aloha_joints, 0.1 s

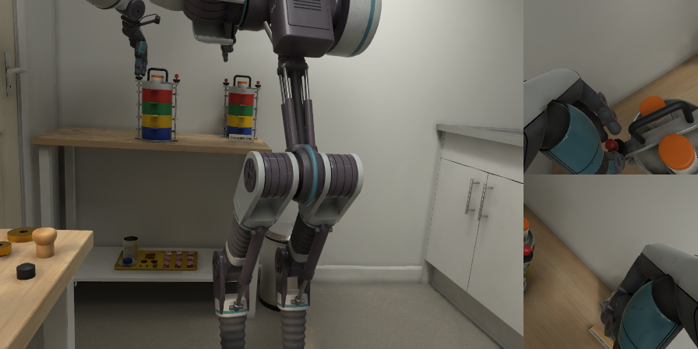R joints 126 33 -85 124 -114 90 -97, 617 32 1129, -1 -1 -100, 99 13 -1, 0, tips 29 53 100, 26 59 153, 8 54 93. L joints -17 115 37 114 78 -45 42, 711 362 1053, 0 0 -100, -99 15 0, 24, tips 21 -36 153, 33 -80 155, 9 -80 154. Torso joints 443. Base. Camera -1094 407 1023, 93 -30 -20, -29 -95 7
[-0.297, 1.999, 0.652, 1.986, 1.359, -0.780, 0.741, 0.20, 0.021, -0.036, 0.153, 0.033, -0.080, 0.155, 0.009, -0.080, 0.154, 2.205, 0.579, -1.492, 2.166, -1.992, 1.567, -1.693, 0.00, 0.029, 0.053, 0.100, 0.026, 0.059, 0.153, 0.008, 0.054, 0.093, 0.443, 0.000, 0.000, 0.000]

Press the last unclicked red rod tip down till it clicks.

[-0.274, 1.999, 0.656, 1.985, 1.387, -0.799, 0.723, 0.20, 0.021, -0.036, 0.153, 0.033, -0.080, 0.155, 0.009, -0.080, 0.154, 2.206, 0.580, -1.492, 2.168, -1.991, 1.567, -1.692, 0.00, 0.029, 0.054, 0.100, 0.026, 0.061, 0.153, 0.008, 0.054, 0.093, 0.443, 0.000, 0.000, 0.000]
